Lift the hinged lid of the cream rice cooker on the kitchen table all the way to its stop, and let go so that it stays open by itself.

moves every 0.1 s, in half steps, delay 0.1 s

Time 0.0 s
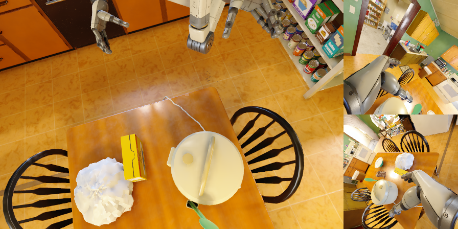C568 R434641384571538441430544444096t515488623i521606624m504606625r487607622l472604602e410657478 L537596341501533406400500499096t515512623i521394624m504394625r487393622l472396602e511648382

hold
R500502500 L500502500
R500510500e500510500 L500510500e500510500
R500522500e499522498 L500522500e499522498
R500532500e499532498 L500532500e499530498
R500538500e500538500 L500538500e500538500
R500548500e503544505 L500548500e503548505
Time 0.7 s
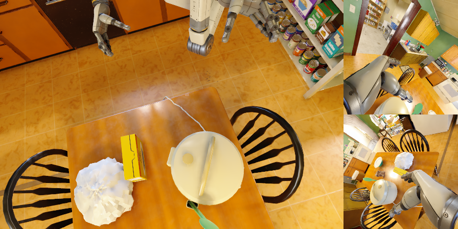C568 R434646384571538441430544444096t515488623i521606624m504606625r487607622l472604602e410661478 L537600341501533406400500499096t515512623i521394624m504394625r487393622l472396602e511653382

R500552500e505546506 L500552500e504552509
R500546500e502542503 L500546500e501546504
R500542500e500540500 L500542500e500540500
R500540500e500540500 L500540500e500540500
R500538500e499540498 L500538500e499538498
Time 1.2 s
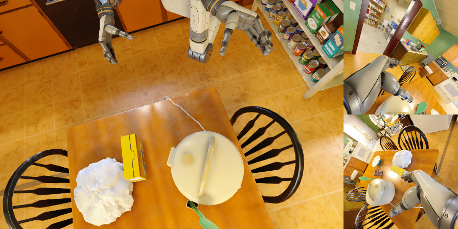C568 R434658384571538441430543444096t515488623i521606624m504606625r487607622l472604602e410673479 L537613341501533406400499499096t515512623i521394624m504394625r487393622l472396602e511666384

R500540500e499542498 L500540500e499540498
R500542500e500542500 L500542500e500542500
R500540500e500540500 L500540500e500540500
R500540500e500540500 L500540500e500540500
R500540500e499540498 L500540500e499540498
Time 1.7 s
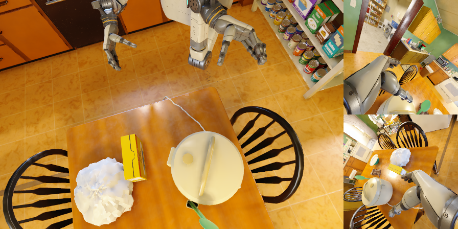C568 R434669384571538441430544444096t515488623i521606624m504606625r487607622l472604602e410684479 L537623341501533406400500499096t515512623i521394624m504394625r487393622l472396602e511677384

R500540500e499540498 L500540500e499540498
R500542500e500542500 L500542500e500540500
R500540500e500540500 L500540500e500540500
R500540500e500540500 L500540500e500540500
R500542500e500542500 L500542500e500542500
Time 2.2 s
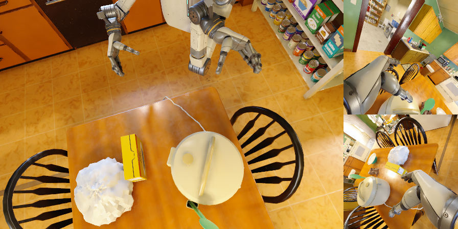C568 R434681384571538441430543444096t515488623i521606624m504606625r487607622l472604602e410696479 L537636341501533406400500499096t515512623i521394624m504394625r487393622l472396602e511688384

R500540500e500542500 L500540500e500540500
R500538500e500540500 L500540500e500538500
R500540500e500540500 L500540500e500540500
R500538500e498540497 L500536500e499536496
R500528500e494536492 L500528500e495526489
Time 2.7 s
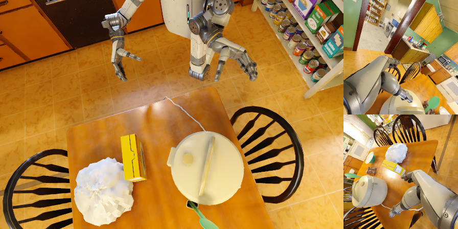C568 R434692384571538441430543444096t515488623i521606624m504606625r487607622l472604602e410707479 L537647341501533406400500499096t515512623i521394624m504394625r487393622l472396602e511699384

R500516500e494524492 L500518500e496516491
hold
R500502500
hold
hold
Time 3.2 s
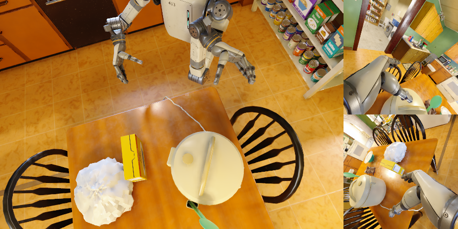C568 R434696384571538441430543444096t515488623i521606624m504606625r487607622l472604602e409712478 L537651341501533406400499499096t515512623i521394624m504394625r487393622l472396602e511703382

hold
L490514480505504497500t500495501i500505501m500506500r500506500l500504502
L480528458509506491500t500489501i500512501m500512500r500512500l500509505
L470540441511510487500t500487501i500514501m500512500r500512500
L464546432512512486500t500487500i500511500m500512500r500512500l500506503
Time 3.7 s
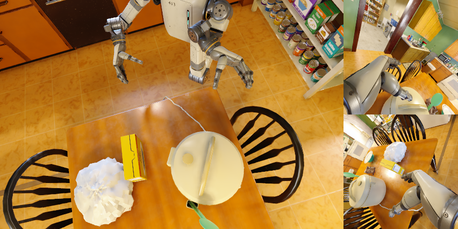C568 R434696384571538441430543444096t515488623i521606624m504606625r487607622l472604602e409712478 L535654336500536407400503501091t515507624i521401626m504400625r488399622l472400604e512706384

L462552426514512485500t500488500i500511500m500512500r500512500l501509503
L462554426516514484500t500489500i500510500m500512500r500512500l501510502
L461554425516514484500t500492500i500504500m500502500r500506500l500508501
L461554425514514485500t500497500i500503500m500504500r500503500l500505500e527504493
L462556426516514484500t500493500i500504500r500501500e537500483
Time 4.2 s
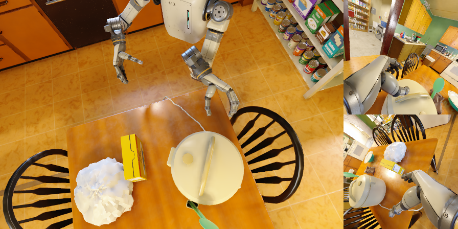C568 R434696384571538441430543444096t515488623i521606624m504606625r487607622l472604602e410712478 L524668317495549413402516514056t515488624i521418626m504417625r488417622l473414609e515711388

L464554430516514484500t501483498i500510499m500507499e536494479
L470540445511510487500t500496500i500502500m500501500e529490479
L480528462507506493500t500506500i500497500e518492487
L492514481504504495500
hold
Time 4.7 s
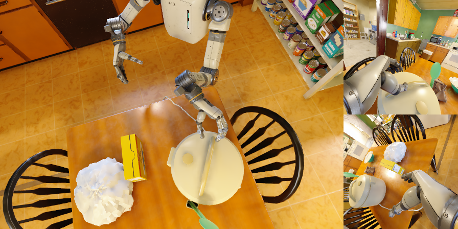C568 R434696384571538441430544444096t515488623i521606624m504606625r487607622l472604602e409712478 L516680301494559419407525525041t516478624i521423625m504421625r488418622l473417609e523710383

hold
hold
L502520482t500495500i500505500m500505500r500505500l500506500
L504540460e518502497
L503552449501502502500t500495500i500505500m500505500r500505500l500505500e521500495
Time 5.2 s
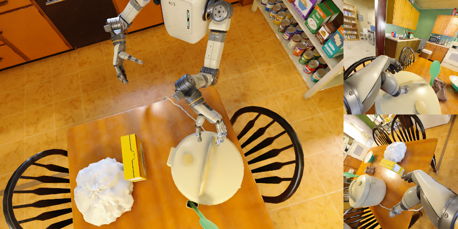C568 R434696384571538441430543444096t515488623i521606624m504606625r487607622l472604602e410712478 L516684297494560420407526527048t515485624i521422625m504422625r488421622l473420609e523710383

L500556446t500496500i500505500m500505500r500505500l500505500
L500558446t500496500i500505500m500505500r500505500l500506500
L500556448498500501500i500505500m500505500r500505500l500505500
L498540462t500496500i500505500m500505500r500505500l500505500
L496522478t500496500i500505500m500505500r500505500l500505500
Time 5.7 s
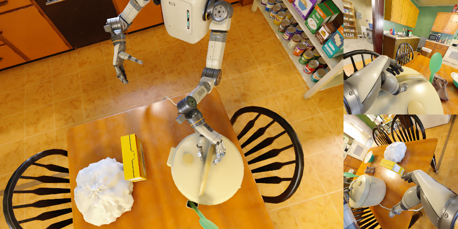C568 R434696384571538441430544444096t515488623i521606624m504606625r487607622l472604602e410712478 L516699283493560420407525527034t515479624i521430625m504430625r488428622l473428609e526709382

L497508490t500496500i500505500m500505500r500505500l500505500
Lt499496500i500505500m500505500r500505500l500505500
L500502500t499496500i500505500m500505500r500505500l500505500
Lt500496500i500505500m500505500r500505500l499505500
Lt500495500i500506500m500505500r500505500l499505500
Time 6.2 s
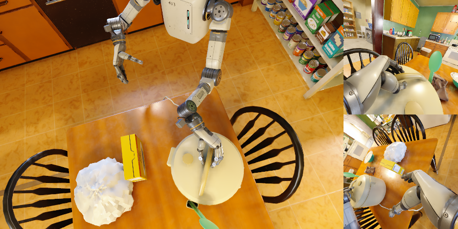C568 R434696384571538441430543444096t515488623i521606624m504606625r487607622l472604602e410712478 L516700281493559420407526527020t515473624i521437626m504438625r488436622l474435609e525708381

Lt500495500i500504500m500505500r500505500l499505500
Lt500495500i500500499m500505500r500505500l499506500
Lt500500499m500505500r500505500l498506500
Lm500505500r500506500l498506500
Lt500497500m500501500l498505500
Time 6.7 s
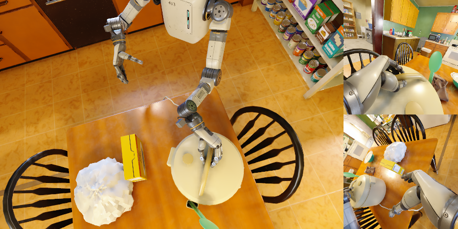C568 R434696384571538441430543444096t515488623i521606624m504606625r487607622l472604602e410712478 L516700281493559420407526527013t515470624i521438625m504445626r488443622l475441609e525708381

Lt501487498i500505499m500501499
Lt502478493i499510497m500503497
Lt504472490i499513496m500505497r500503499
hold
L497506500500500500500t504474490i500514495m501505498r500505498l498503500
L494498502497500495500
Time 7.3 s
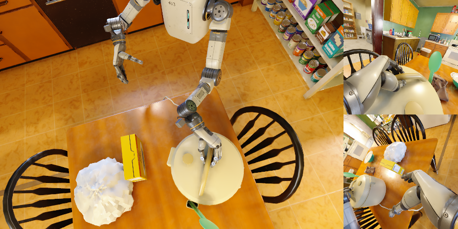C568 R434696384571538441430543444096t515488623i521606624m504606625r487607622l472604602e410712478 L516700281493559420408526528009t514467624i520440625m504447624r488444623l475444610e525708381

L488486504493500487500
L477470506489502478500r500503499l497501499
L465454510485504469500
L459452512483504466500i499516494m500506497r500501500
L457456512483504466500
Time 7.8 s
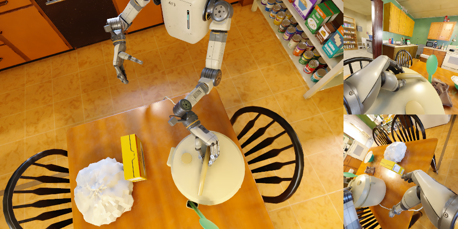C568 R434696384571538441430543444096t515488623i521606624m504606625r487607622l472604602e410712478 L513695282503555416414543526008t514466624i521439626m505447625r487447622l475446609e525708381

L452458512483506466500
L451462513483508466500
L449468515483508466500e502496496
L446470514483508463500
L444476515484508464500i499518493r500499501l496500501
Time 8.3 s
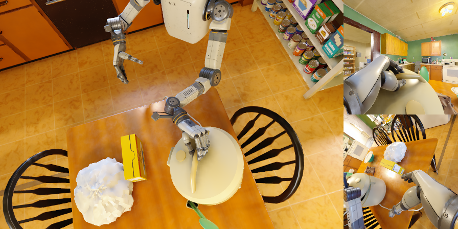C568 R434696384571538441430543444096t515488623i521606624m504606625r487607622l472604602e410712478 L504685284515541410431570520008t514466624i521438626m504447625r487448621l475446608e524706380

L443478516484508464500
L443482516484508464500
L443488516487510465500
L443492516487510465500t504476490m500507496l493499501
L443496516487510465500
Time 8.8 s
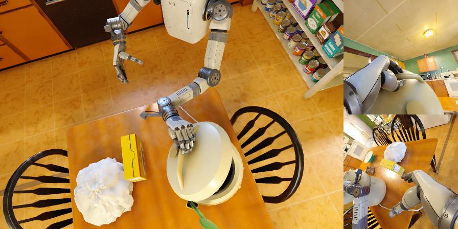C568 R434696384571538441430543444096t515488623i521606624m504606625r487607622l472604602e410712478 L492678288523522405460591512008t514466624i520438626m504447625r488448622l477446609e522705379

L440500516488510462500
L440504519488510462500m501506497l491499501
L441508518489512464500e504496495
L443512516489512464500i501520493l490498501
L447516516490510463500
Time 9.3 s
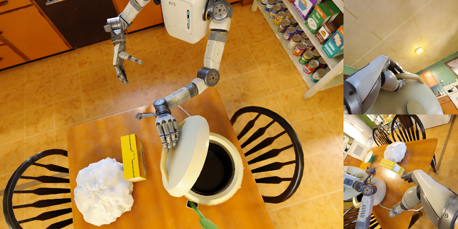C568 R434696384571538441430543444096t515488623i521606624m504606625r487607622l472604602e410712478 L476676293523501403497600501008t514465624i520437626m504447625r488448622l478446609e521704378

L447518516492510464500t505477491l488498501
L447522516493510463500
L451526513493510463500l486497502
L461524511493508470500
L473520507496508478500i497519492l485496502
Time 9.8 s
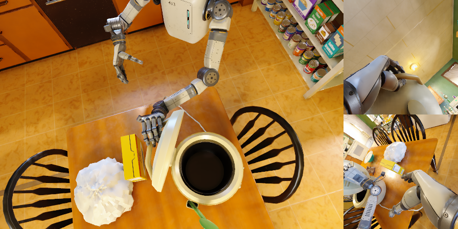C568 R434696384571538441430543444096t515488623i521606624m504606625r487607622l472604602e410712478 L463679297516486402531595491008t515466624i523438626m504447625r488447622l478446608e521703378

L485514503
L496508501502504496500l483496502
Li499520492r500501499
L500506500t506476490l482495501
hold
L496508501
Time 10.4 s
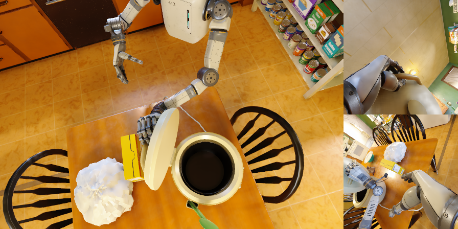C568 R434696384571538441430543444096t515488623i521606624m504606625r487607622l472604602e410712478 L459681298513482403541591488008t514466624i522437626m504447625r488447622l478446608e521703378

L492510503l481495502
L491510504
L491512504r500502500l480495502
L491512504503504500500
L491510504l479496501
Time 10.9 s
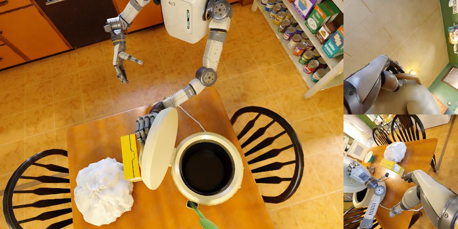C568 R434696384571538441430543444096t515488623i521606624m504606625r487607622l472604602e410712478 L457682298513481403541591488008t514466624i522438626m504447625r487446622l478444609e519703379

L492510503
L492512503
L492512503
L491512504t508476490r500503498l479496501
L500500500500500500500
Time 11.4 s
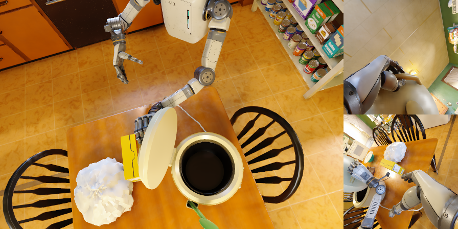C568 R434696384571538441430543444096t515488623i521606624m504606625r487607622l472604602e410712478 L456682298513481403541590488009t513466624i522438626m504446625r487446623l477443609e517703379

L503502500503502500500
hold
hold
Lt509476490
L500504500
L501504502503504500500t508479493i499517494m501505498l483497501
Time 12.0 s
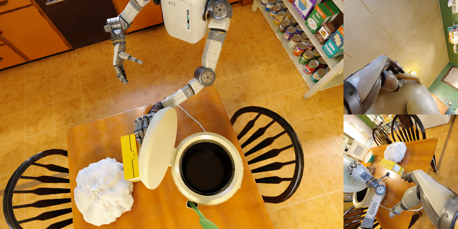C568 R434696384571538441430544444096t515488623i521606624m504606625r487607622l472604602e410712478 L456682298513481403541590488008t514466624i522438626m504447625r487447622l477443609e517703379

L501504502504506502500t503491498i499507498m500502499r500501500l493500501
L498506501t500501500i500499500m500499500r500499500l500499500
L497506502t500502500i500497500m500497500r500497500l500498500
L496504501t500504500i500496500m500496500r500496500l498495500
L494502502t501513499i500488499m500485500r499486501l495484500
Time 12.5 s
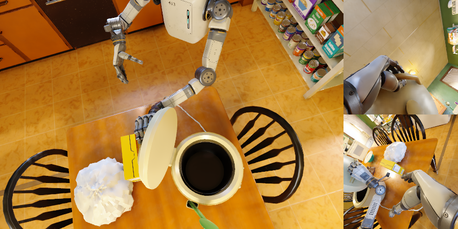C568 R434696384571538441430543444096t515488623i521606624m504606625r487607622l472604602e410712478 L456683299512483402540591489014t513468624i522434626m504444626r488445622l477442609e518703379

Lt501518500i499484499m501478499r499476500l495478500
L494500502t501514500m501481498r500480500l497481500
L496498501i500495500m500488499l499491500
L496498501i500501500m500496500l500497500
L495500503
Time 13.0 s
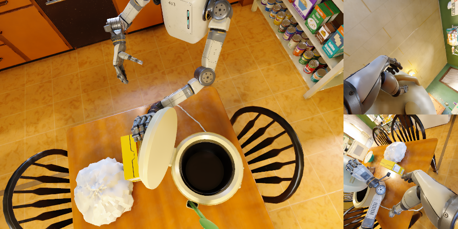C568 R434696384571538441430543444096t515488623i521606624m504606625r487607622l472604602e410712478 L454683299511483402540591489051t514485624i521419625m504420624r487421622l472419609e517703379

L491502511m500501501
L486504522
L477508546
L467514571t500503500i500497500m500497500r500496500l500496500
L463516583t500512500i500488500m500487500r500487500l501491500
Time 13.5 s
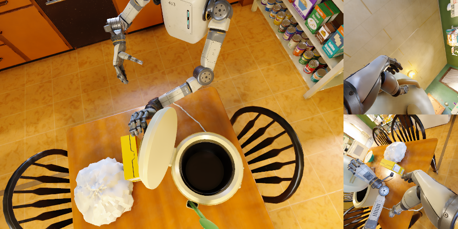C568 R434696384571538441430543444096t515488623i521606624m504606625r487607622l472604602e410712478 L450684307511483402540591489050t515486624i521421625m504421625r487421622l472418609e516705382

L467514585i500488500m500488500
L473512576e493520525
L480510558l499496499
L490506534l499497499
hold
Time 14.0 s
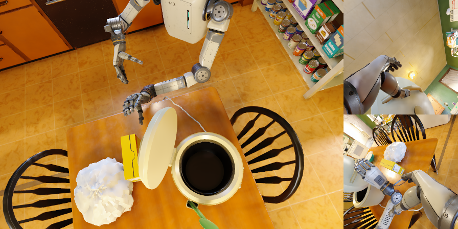C568 R434696384571538441430544444096t515488623i521606624m504606625r487607622l472604602e410712478 L443688326511483402540591489074t514498624i521408625m504408625r487408622l473408608e514712389

hold
hold
L500500500
hold
hold
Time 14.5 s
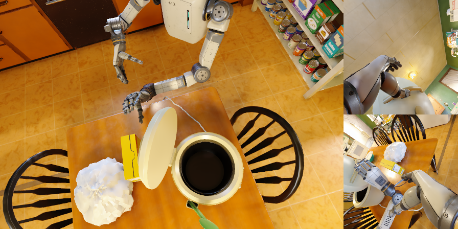C568 R434696384571538441430543444096t515488623i521606624m504606625r487607622l472604602e410712478 L443688327511483402540591489074t514498624i521408625m504408625r487408622l472407608e514712390

hold
hold
hold
hold
hold
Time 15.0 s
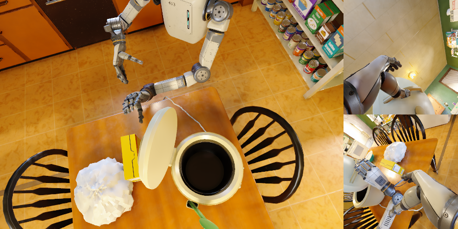C568 R434696384571538441430543444096t515488623i521606624m504606625r487607622l472604602e410712478 L443688327511483402540591489074t514498624i521408625m504408625r487408622l472407608e514712390

done
